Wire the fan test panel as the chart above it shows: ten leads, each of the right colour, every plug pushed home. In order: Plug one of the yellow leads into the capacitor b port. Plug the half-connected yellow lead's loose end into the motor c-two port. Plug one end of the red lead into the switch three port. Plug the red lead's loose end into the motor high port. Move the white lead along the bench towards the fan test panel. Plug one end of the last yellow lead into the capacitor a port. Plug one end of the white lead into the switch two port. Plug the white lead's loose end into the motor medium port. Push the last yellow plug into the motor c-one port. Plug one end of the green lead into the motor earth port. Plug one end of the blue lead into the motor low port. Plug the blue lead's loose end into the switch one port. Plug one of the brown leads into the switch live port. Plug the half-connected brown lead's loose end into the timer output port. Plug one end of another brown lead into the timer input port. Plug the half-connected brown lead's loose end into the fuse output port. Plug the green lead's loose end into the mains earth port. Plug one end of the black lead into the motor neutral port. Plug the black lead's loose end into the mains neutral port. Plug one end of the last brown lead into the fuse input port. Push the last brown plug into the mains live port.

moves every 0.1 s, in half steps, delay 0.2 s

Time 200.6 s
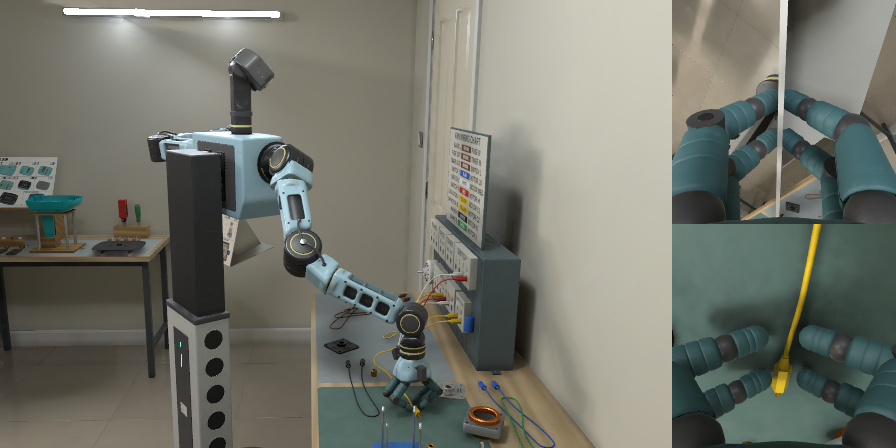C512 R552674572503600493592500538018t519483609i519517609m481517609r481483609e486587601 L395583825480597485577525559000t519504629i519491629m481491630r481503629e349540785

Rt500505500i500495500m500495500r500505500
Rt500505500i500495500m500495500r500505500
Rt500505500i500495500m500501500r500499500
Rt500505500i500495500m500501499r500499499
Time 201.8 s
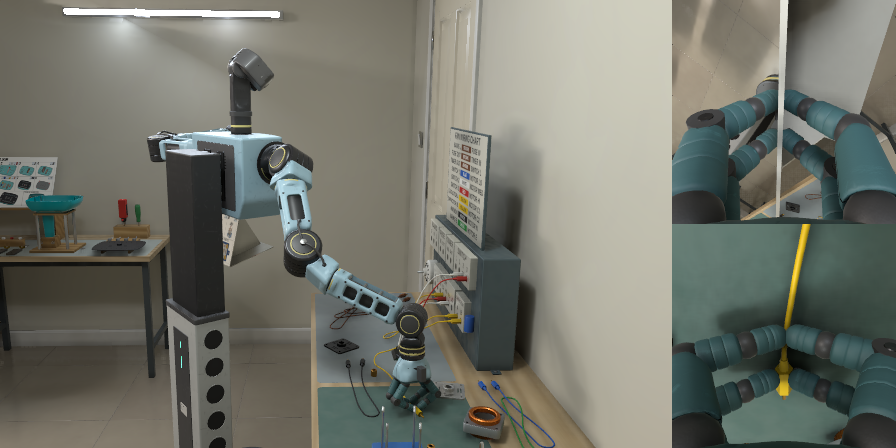C512 R552674572503600493592500538000t519495610i519508610m481510608r481490608e486588601 L395583826480597485577525559000t519504629i519491629m481491630r481503629e349540785

hold
Ri500495497
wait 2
R501488498
R501474498
R501450498
R498434499
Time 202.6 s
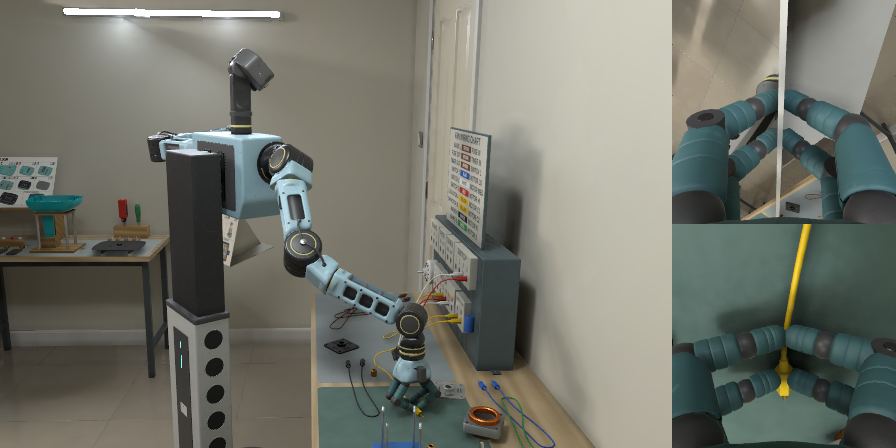C512 R552674572503600493592500538000t519495609i519508609m481510608r481490608e485587600 L395583826480597485577525559000t519504629i519491629m481491630r481503629e349540785

R498428499
R498436499
R500456500
hold
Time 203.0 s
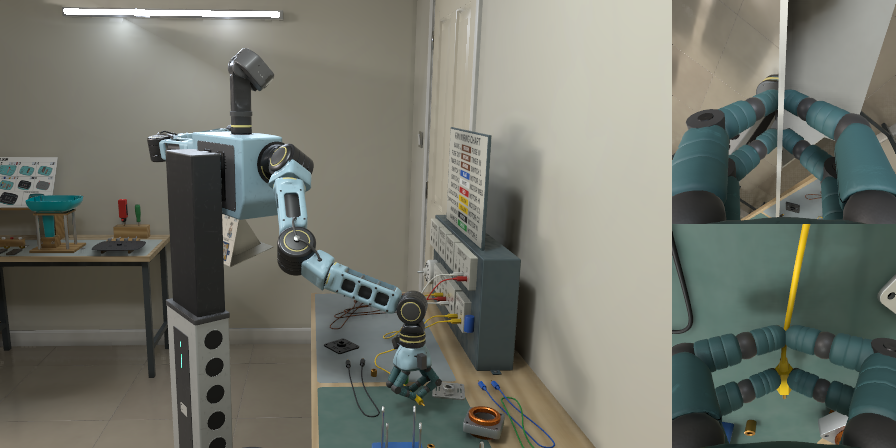C512 R552664571503600493592500538000t519495609i519508609m481510608r481490608e481584597 L395583825480597485577525559000t519504629i519491629m481491630r481503629e349540785

hold
hold
R501498498
hold
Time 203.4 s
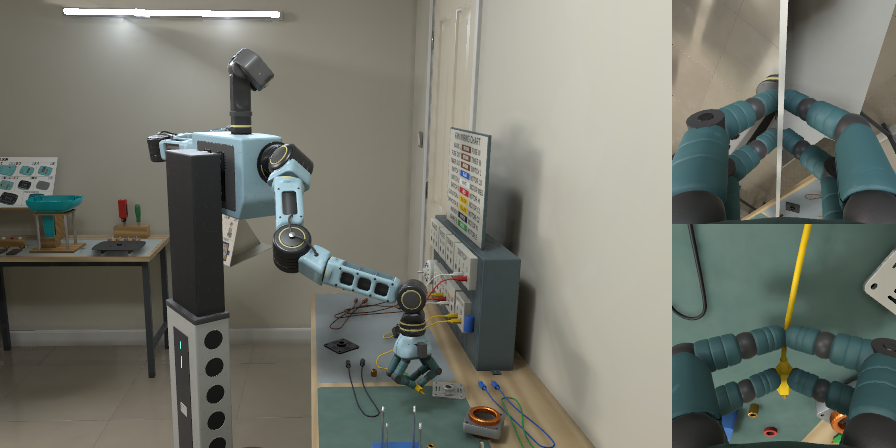C512 R552660572503600493592500538000t519495609i519508609m481510608r481490608e480583596 L395583825480597485577525559000t519504629i519491629m481491630r481503629e349540785

hold
R500512500
R500526500
R500546500
R500560500
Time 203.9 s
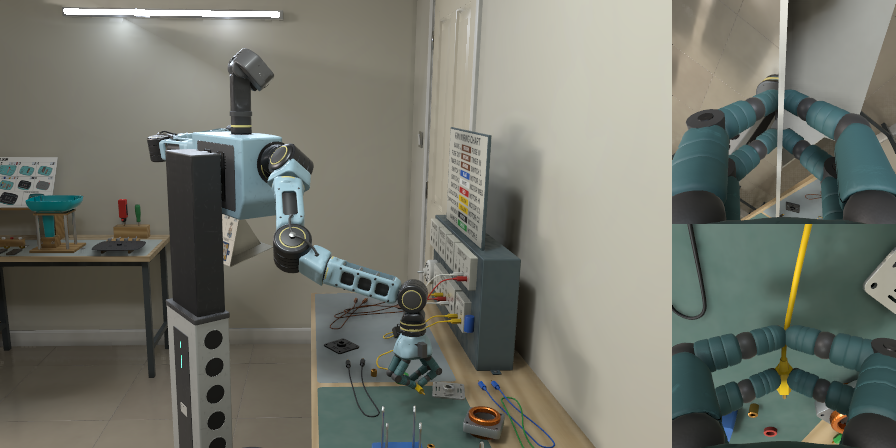C512 R552661572503600493592500538000t519495609i519508609m481510608r481490608e481584596 L395583825480597485577525559000t519504629i519491629m481491630r481503629e349540785

R501564498
R500558500
R498540499
Rt500503498
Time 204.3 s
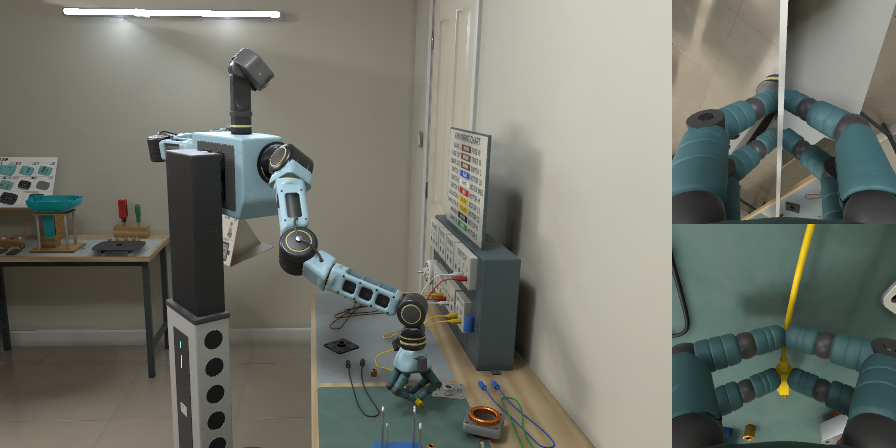C512 R552671572503600493592500538000t519495609i519508609m481510608r481490608e485586599 L395583825480597485577525559000t519504629i519491629m481491630r481503629e349540785

Rt500498499i500500498m500501499r500499499
Rt500489500i500509499m500508500r500492500
Rt500485500i500515500m500513501r500487501
Rt500485500i500514500m500512501
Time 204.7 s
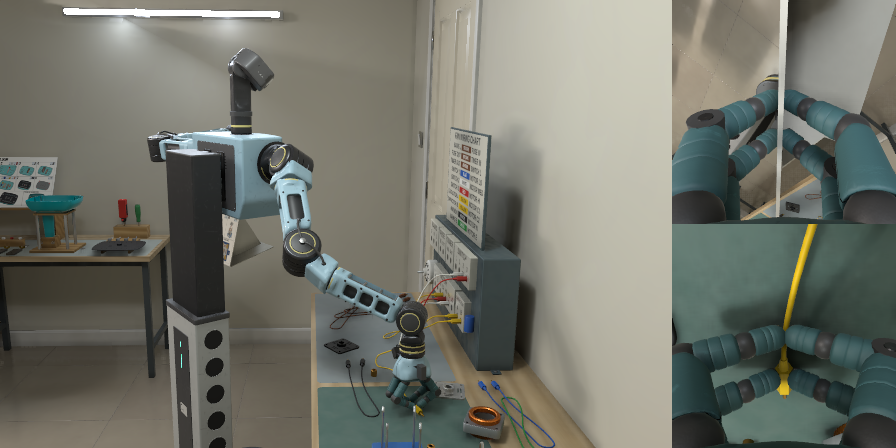C512 R552673572503600493592500538002t519491609i519510609m481512608r481488608e485587600 L395583825480597485577525559000t519504629i519491629m481491630r481503629e349540785

hold
hold
hold
R500496500
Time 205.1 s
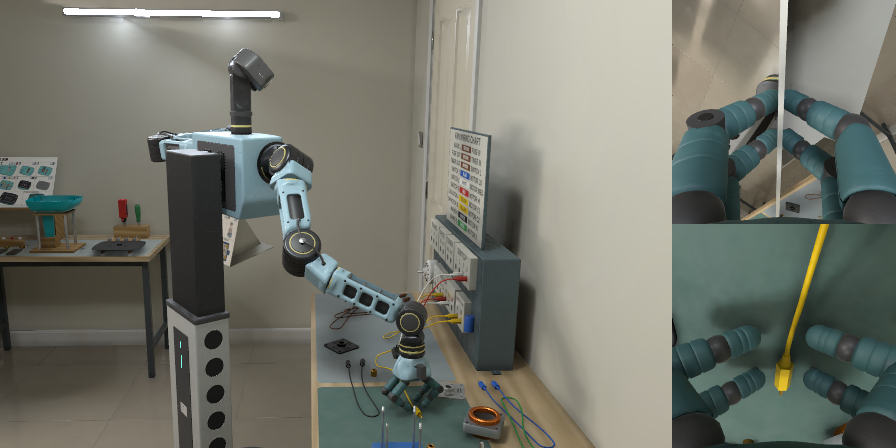C512 R552673572503600493592500538031t519476609i519523609m481523609r481477609e485587600 L395583825480597485577525559000t519504629i519491629m481491630r481503629e349540785

R500480500
R501462498
R501450498
R501448498
R498462499
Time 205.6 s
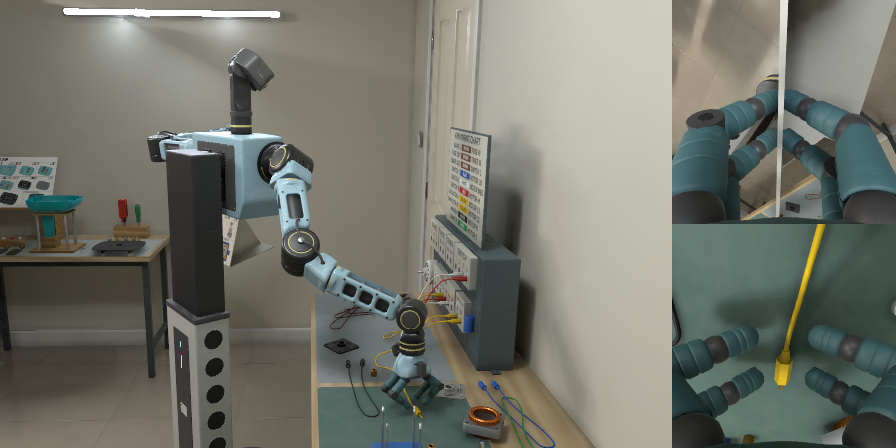C512 R552670572503600493592500538031t519476609i519524609m481524609r481477609e483585598 L395583825480597485577525559000t519504629i519491629m481491630r481503629e349540785

R498478499
hold
hold
hold
